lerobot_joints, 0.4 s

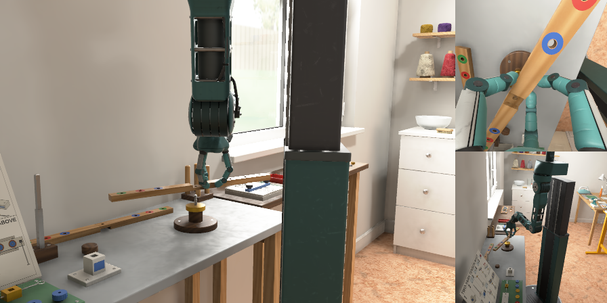R joints 88 -1 101 23 -66 144, 134 -350 124, 2 -1 -100, -57 82 -1, 30, tips 0 -31 152, 17 10 149, -17 10 149. Torso joints 811. Base. Camera -56 875 412, 11 -98 -16, -99 -12 1
{"j1.pos": 88.0, "j2.pos": -1.4, "j3.pos": 101.3, "j4.pos": 23.3, "j5.pos": -66.0, "j6.pos": 144.1, "grip.pos": 20, "thumb_x.pos": 0.0, "thumb_y.pos": -30.9, "thumb_z.pos": 152.2, "index_x.pos": 16.6, "index_y.pos": 9.6, "index_z.pos": 148.8, "middle_x.pos": -16.7, "middle_y.pos": 9.6, "middle_z.pos": 149.0, "t1.pos": 811.1, "forward.pos": 0.0, "left.pos": 0.0, "turn_left.pos": 0.0}

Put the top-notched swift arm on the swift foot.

{"j1.pos": 90.4, "j2.pos": -1.6, "j3.pos": 98.3, "j4.pos": 28.2, "j5.pos": -63.6, "j6.pos": 140.4, "grip.pos": 10, "thumb_x.pos": 0.0, "thumb_y.pos": -2.9, "thumb_z.pos": 138.2, "index_x.pos": 11.6, "index_y.pos": -7.4, "index_z.pos": 142.8, "middle_x.pos": -11.7, "middle_y.pos": -7.4, "middle_z.pos": 142.0, "t1.pos": 811.2, "forward.pos": 0.2, "left.pos": 0.0, "turn_left.pos": 0.0}
